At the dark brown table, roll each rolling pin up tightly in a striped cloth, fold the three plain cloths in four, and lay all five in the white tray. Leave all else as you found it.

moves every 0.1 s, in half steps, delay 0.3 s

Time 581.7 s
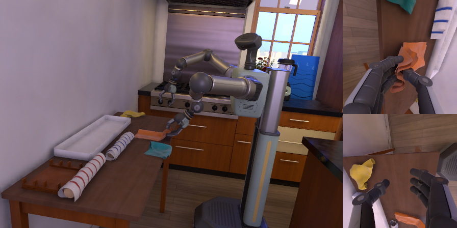C516 R499602702474597499595526485046t500467645i523531647m500531647r477531647e576510745 L507624593439579509422438511000t500506646i523499645m500489649r477500645e540535520

L473478506498500484500e499476508
L471480504498500484500
L471482504496500481500
L471484506496500481500
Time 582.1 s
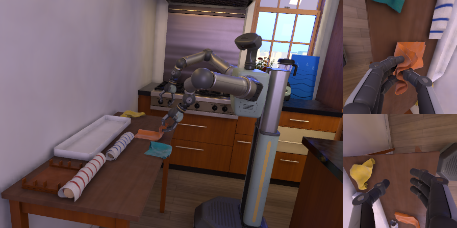C516 R499602703474597499595526485046t500467645i523531647m500531647r477531647e576510745 L501619594450586507414450512000t500506646i523501644m500489649r477501644e540530521

L471486506498500482500
L473494504498500484500t500488494
L473498506498500486500
L473502506498500486500
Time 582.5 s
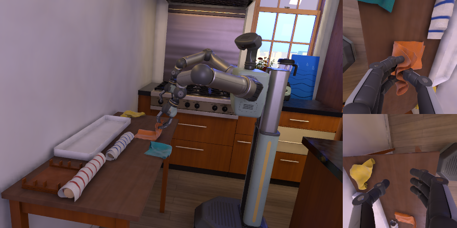C516 R499602702474597499595526485046t500467645i523531647m500531647r477531647e576510745 L494615596463593505408462513000t500506646i523501644m500489649r477501644e538527525

L473504504498500486500
L475506505498500486500
L477506505498500486500e482492542
L477508505498500486500e484488544
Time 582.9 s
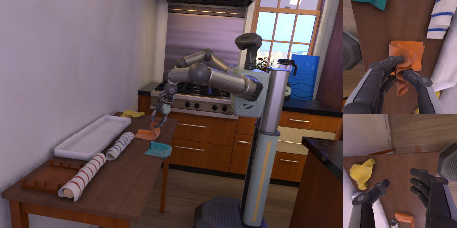C516 R499602703474597499595526485046t500467645i523531647m500531647r477531647e576510745 L488616597474597504404474514000t500506646i523501644m500489649r477501644e535527531

L477510505498500488500e484494542
L477512505498500488500e484500542
L477514503500500488500
L479518503499500490500
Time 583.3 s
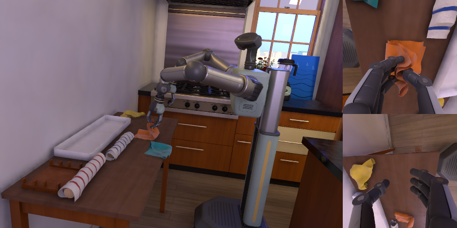C516 R499602703474597499595526485046t500467645i523531647m500531647r477531647e576510745 L482618598485599502402485514000t500505646i523501644m500489649r477501644e532525539

L482518502497500490500
L486516502497500490500
L486512502499500492500
L488512500499500492500
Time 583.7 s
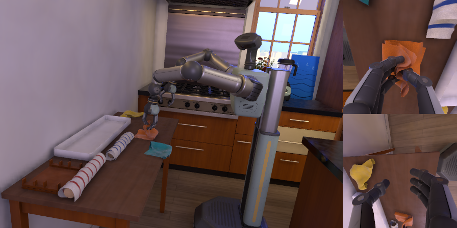C516 R499602703474597499595526485046t500467645i523531647m500531647r477531647e576510745 L477621599494600501401494514000t500505645i523501644m500489649r477501644e529527547

L490512501499500492500
L490512501499500492500
L490512501499500494500
L494512501499500494500
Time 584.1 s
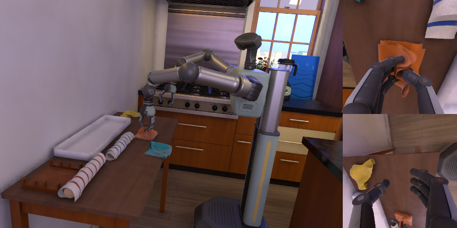C516 R499602703474596499595526485046t500467645i523531647m500531647r477531647e576510745 L474624600502600500401502514000t500505645i523501644m500489649r477501644e527530555

L496510499499500494500
L498506500
hold
L502498498500500500500
